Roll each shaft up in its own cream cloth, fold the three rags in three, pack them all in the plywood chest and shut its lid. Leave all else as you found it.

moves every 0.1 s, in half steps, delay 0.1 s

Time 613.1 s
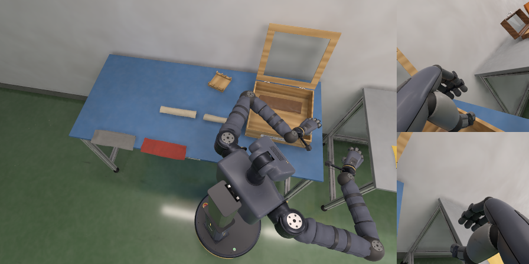C562 R694823372532581548556442559038t515521624i521573625m504573625r488574622l472576609e658784255 L660823413554581523432558455038t515480624i521426625m504427625r487426622l473424609e564789452

B479502426
B481502431
B483501437
B484501444
R499500504 L499500504 B486501450
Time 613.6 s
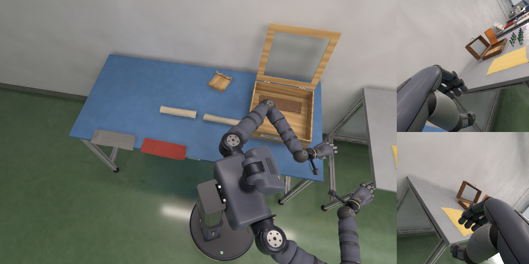C562 R692823326544581539569442543038t515521624i521573625m504573625r488574622l472576609e627784222 L669823375558581509423558474038t515480624i521426625m504427625r487426622l473424609e586789437

B488501457
R500500503 B491501466
L500500503 B493501476
B496501486
R501500506 L501500506 B498501495
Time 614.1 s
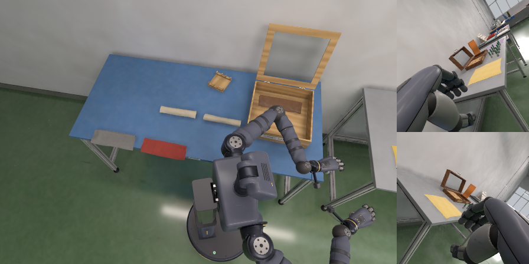C562 R687823307548581533574442535038t515521624i521573625m504573625r488574622l472576609e611784211 L670823357558581502420558483038t515480624i521426625m504427625r487426622l473424609e595789429

B494501499
B485500500
B474500501
B464500502
R491494498 B455500503
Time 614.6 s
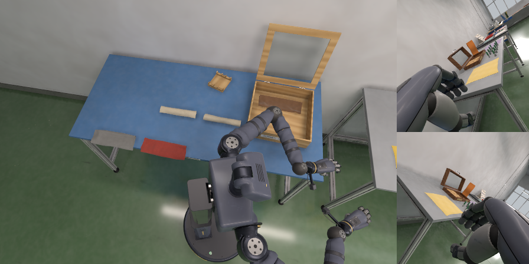C562 R677823305548582533574443534038t515521624i521573625m504573625r488574622l472576609e600784209 L660823356558581502420558484038t515480624i521426625m504427625r487426622l473424609e585789427

B448500503
L497500500 B442500502
B437500502
B434500501
B433500501
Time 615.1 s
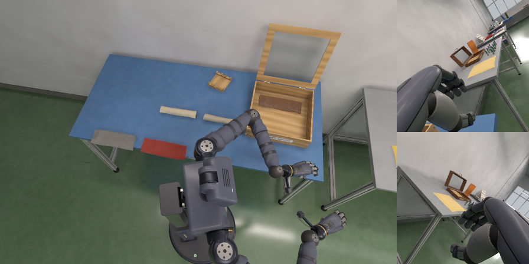C562 R645823301548581533574442535038t515521624i521573625m504573625r488574622l472576609e568784205 L628823351558581502420558483038t515480624i521426625m504427625r487426622l473424609e552789423

B433500501
B435500501
B439500500
B445500500
B452500500
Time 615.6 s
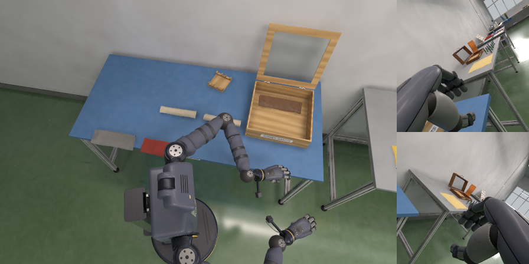C562 R610823296548581533574442535038t515521624i521573625m504573625r488574622l472576609e535784200 L593823346559581502420558483038t515480624i521426625m504427625r487426622l473424609e519789418

B460500501
B469500501
B478500500
B489500500
B497500501
